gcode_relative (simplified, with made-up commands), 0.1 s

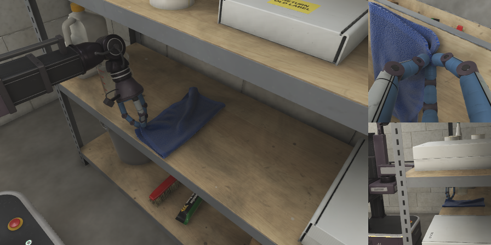R 639 -152 562, 0 -42 -91, 23 88 -41, 5, tips 0 -9 148, 10 6 148, -9 7 149. Camera 223 -709 1176, 55 50 -67, 67 -74 1

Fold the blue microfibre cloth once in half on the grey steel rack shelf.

G91 G1 X-0.4 Y1.4 Z-1.1 A0.6 B0.1 C0.2 S0.0
